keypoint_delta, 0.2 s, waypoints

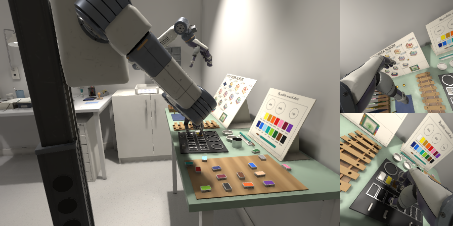R 111 366 910, 2 100 0, 100 -2 0, 26, tips 15 19 124, 15 76 126, 6 44 74, -10 41 66, -21 39 59. L 168 50 1106, 0 100 0, -94 0 -34, 96, tips 15 12 123, 21 -106 124, 4 -106 125, -13 -107 122, -28 -104 102. Base. Camera 398, -1 28 96, 100 3 0

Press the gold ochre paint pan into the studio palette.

R505488493500498498491500499t500501500i501499501m500500499r500500500l500500500 L502500501499500500499501500 B500500500
